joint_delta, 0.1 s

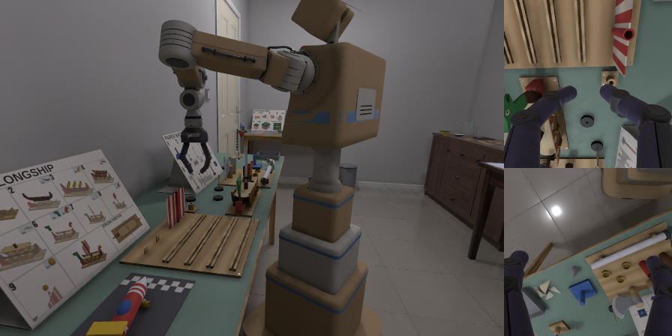R joints 145 52 -132 127 -75 27 67, 307 -351 314, 0 0 -100, 0 100 0, 126, tips 0 -74 146, 0 74 147. L joints 113 60 -123 120 -72 4 -3, 314 377 181, -1 -2 -100, 87 50 -2, 25, tips 0 21 147, 0 -20 147. Torso joints 533. Base. Camera -410 967 423, 61 -75 -25, -78 -63 2

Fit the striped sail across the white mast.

R500499500500500500500500i500500500 L470549476416516477376501i500500500 B500500500
